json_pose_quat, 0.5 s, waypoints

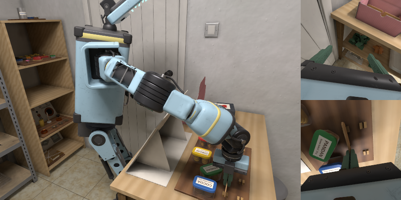R 419 -573 854, 1 0 -100, 80 -60 1, 2. L 280 231 817, 79 -21 -58, -26 -97 0, 110. Base. Camera 66 -1059 1418, 14 91 -39, 99 -16 -3
{"right": {"position": [0.419, -0.573, 0.854], "rotation": [0.003, 0.893, 0.450, 0.005], "gripper": 0.002}, "left": {"position": [0.280, 0.231, 0.817], "rotation": [0.059, 0.880, -0.115, 0.457], "gripper": 0.110}, "base": [0.000, 0.000, 0.000]}

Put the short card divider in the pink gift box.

{"right": {"position": [0.415, -0.521, 0.952], "rotation": [0.004, 0.921, 0.389, 0.004], "gripper": 0.000}, "left": {"rotation": [0.058, 0.879, -0.116, 0.458]}}
